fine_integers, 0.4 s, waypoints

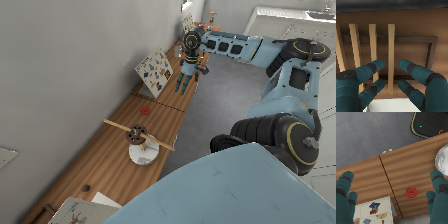R 443 -390 339, -1 0 -100, -26 97 0, 112, tips 18 -66 131, 19 67 131, -19 66 131, -19 -66 131. L 315 558 93, 0 0 -100, 50 -87 0, 19, tips 19 18 131, 19 -18 131, -19 -18 131, -19 18 131. Base. Camera 113 -40 742, 48 -33 -81, -56 -83 0
44264,-38970,33903,4100,-31045,-57,11170,1827,-6628,13133,1857,6657,13147,-1857,6583,13150,-1857,-6584,13109,31504,55750,9282,30353,8046,43,1911,1860,1763,13101,1857,-1768,13113,-1857,-1843,13135,-1857,1765,13057,0,0,0

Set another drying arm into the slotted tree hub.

44247,-38974,33910,4099,-31046,-59,11170,1818,-6624,13089,1857,6649,13152,-1857,6587,13102,-1857,-6591,13103,29476,54597,4509,30347,8056,37,1906,1860,1740,13108,1857,-1722,13085,-1857,-1814,13091,-1857,1773,13052,5,8,2
